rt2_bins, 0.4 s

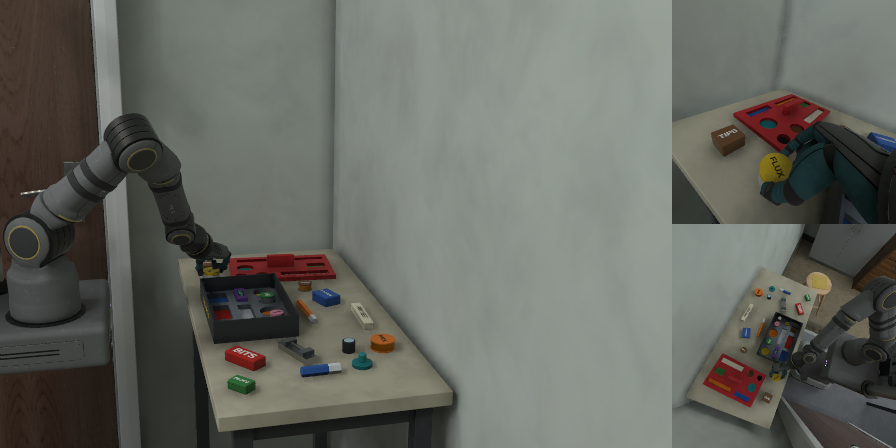R 409 277 41, -12 53 -84, 97 23 0, 23, tips 13 14 104, 13 63 105, 5 37 58. Base. Camera 222 -1632 703, 24 93 -28, 97 -24 1

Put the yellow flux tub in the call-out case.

0 158 99 155 130 121 62 228 128 128 128 128 128 128 128 128 127 128 128 128
